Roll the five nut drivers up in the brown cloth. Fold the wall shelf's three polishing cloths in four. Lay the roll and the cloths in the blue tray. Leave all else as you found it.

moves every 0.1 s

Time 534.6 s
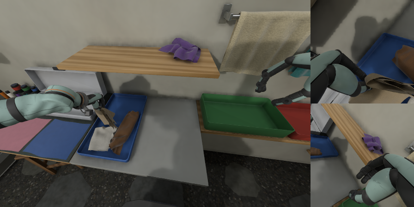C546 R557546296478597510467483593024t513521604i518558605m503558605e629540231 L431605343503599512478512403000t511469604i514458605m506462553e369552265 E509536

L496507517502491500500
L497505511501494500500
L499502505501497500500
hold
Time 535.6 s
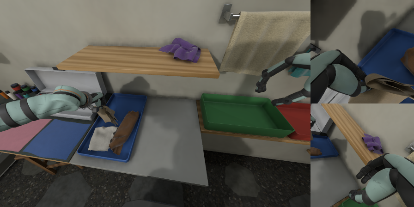C546 R557546296478597510466483593024t513521604i518558605m503558605e629540230 L430607347502599514485514402000t511469604i514458605m506462553e370558269 E509536

hold
hold
hold
hold
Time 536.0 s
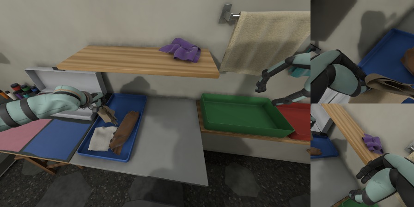C546 R557546296478597510466483593024t513521604i518558605m503558605e629540231 L430607347502599514485514402000t511469604i514458605m506462553e370558269 E509536

hold
L500501501
L501503504
L501505507499499500500
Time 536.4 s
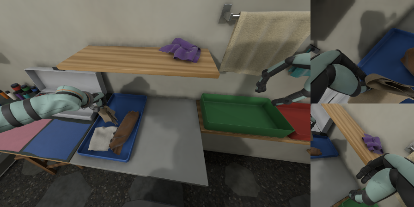C546 R557546296478597510466483593024t513521604i518558605m503558605e629540231 L430608349502599513485514402000t511469604i514458605m506462553e371559269 E509536

L501508510
L501510512499500500500
L502510513
L502509514499500500500
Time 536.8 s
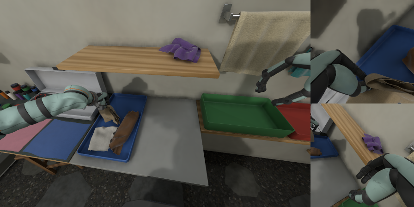C546 R557546296478597510467483593024t513521604i518558605m503558605e629540230 L431613354502599512486512402000t511469604i514458605m506462553e373565273 E509536

L502510514
L502510514499500501500
L502509514
L502509514499500500500
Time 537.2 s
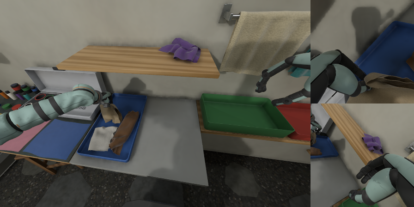C546 R557546296478597510467483593024t513521604i518558605m503558605e629540230 L432618361501600509486510401000t511469604i514458605m506462553e377570278 E509536

L502509514499500500500
L502509514499500500500
L502508515499500500500
L502508515498500500500
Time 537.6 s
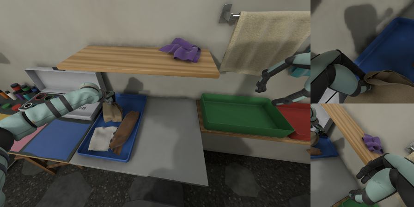C546 R557546296478597510467483593024t513521604i518558605m503558605e629540230 L433623368501600506485507401000t511469604i514458605m506462553e382574283 E509536

L502508515497500501500
L502507515497500501500
L502507515496500501500
L502508516496500501500
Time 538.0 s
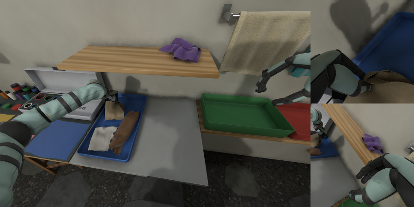C546 R557546296478597510467483593024t513521604i518558605m503558605e629540230 L433627375500600500485500401000t511469604i514458605m506462553e389577289 E509536

L502507516496499501500
L502506516496499501500
L502507516496500500500
L502507516496500500500
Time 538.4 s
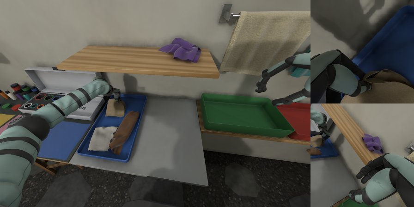C546 R557546295478597510467483593024t513521604i518558605m503558605e629540230 L434631383500600493486493401000t511469604i514458605m506462553e397579295 E509536

L502506516497500501500
L502505515497500501500
L502504514497500501500
L501503510498500501500
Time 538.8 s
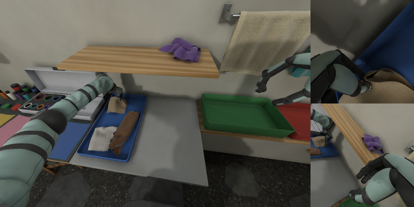C546 R557546295478597510467483593024t513521604i518558605m503558605e629540230 L435634390499599487485487402000t511469604i514458605m506462553e409579302 E509536

L501502506499500501500
hold
L500499500
L499498499
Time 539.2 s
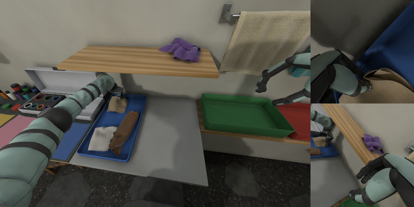C546 R557546295478597510466483593024t513521604i518558605m503558605e629540230 L435635391498599487485487402000t511469604i514458605m506462553e413579303 E509536

hold
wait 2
L500498498t505473487i505525485m500500501
Lt504487494i502510494m500501504
L500498497t502503499i499490500m500500506
